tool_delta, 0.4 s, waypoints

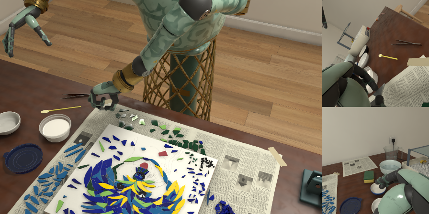R -347 492 745, 33 66 -67, -91 3 -42, 81, tips 13 -10 103, 18 89 104, 3 90 105. L -170 672 692, -18 97 -15, 98 16 -10, 4, tips 15 -26 91, 16 -49 92, 6 -37 55. Camera 725, 0 69 72, 100 0 0

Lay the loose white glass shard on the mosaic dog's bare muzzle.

R500500500 L457538496511493452496t501495498i501504498m500500500
